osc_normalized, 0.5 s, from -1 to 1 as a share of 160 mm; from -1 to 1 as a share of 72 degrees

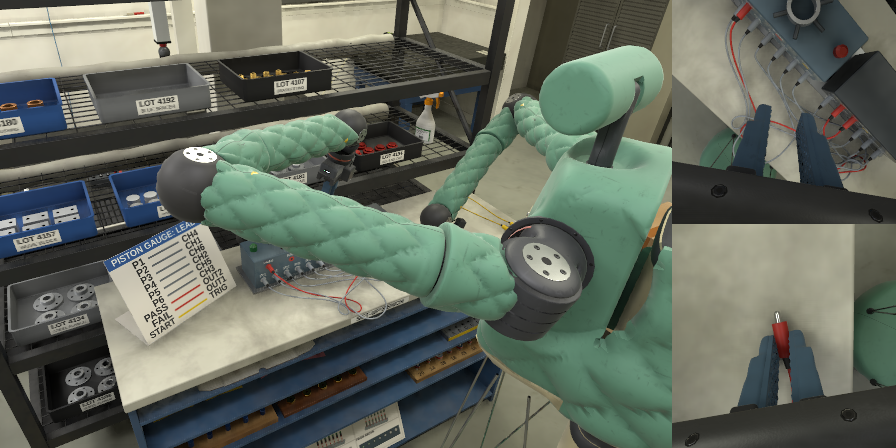R 421 -296 16, -8 -33 -94, -97 23 0, 11. L 654 3 311, 25 5 -97, 18 -98 0, 23. Camera -21 901 957, 49 -68 -55, -80 -60 3

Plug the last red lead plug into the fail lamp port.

[0.034, 0.009, 0.086, -0.012, 0.018, 0.001, 1.00, 0.001, 0.105, -0.003, 0.000, 0.000, 0.000, 0.58]
